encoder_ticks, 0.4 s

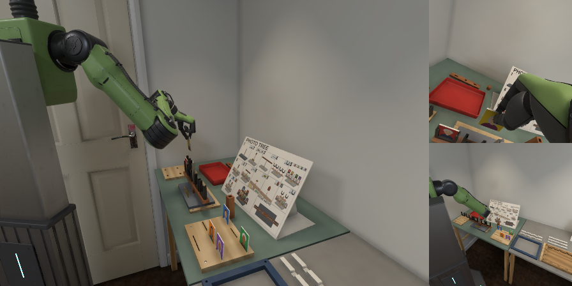R joints -9 41 129 -102 83, 393 -388 288, 14 -4 -99, 37 -92 9, 0, tips 15 39 124, 17 52 125, 7 44 70, -10 38 60. Torso joints 888. Base. Camera -630 -682 558, 95 16 -28, 15 -99 -3
1946,2512,3515,882,2993,0,15,39,124,17,52,125,7,44,70,-10,38,60,888,0,0,2048

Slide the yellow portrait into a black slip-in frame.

1949,2514,3517,877,2992,0,16,50,121,19,41,121,7,44,70,-10,39,60,869,0,0,2048
